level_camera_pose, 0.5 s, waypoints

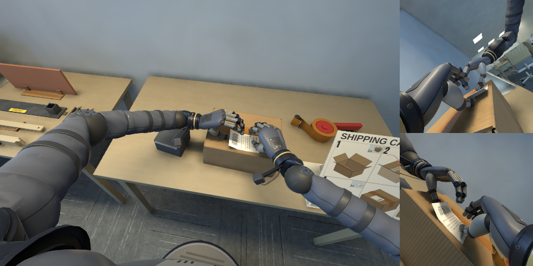R 194 535 387, -17 77 62, -19 -64 75, 21, tips 15 30 124, 21 66 125, 4 67 125, -12 67 121, -27 69 109. L 129 521 393, 84 50 -19, -49 87 11, 43, tips 16 -15 123, 21 -73 125, 4 -73 125, -13 -74 121, -28 -76 109. Base. Head 12 53. Camera 694, 0 79 61, 100 0 0
R548634347483577562481436575021t500500500i500500500m500500500r500500500l500500500 L532630348584550481451587511043t500500500i500500500m500500500r500500500l500500500 B500500500 E500500

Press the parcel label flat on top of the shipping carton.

R549635347483578560480437575040t500480501i501500500 L529631349585550481452587512044t498501502m500501500 B500500501 E504499
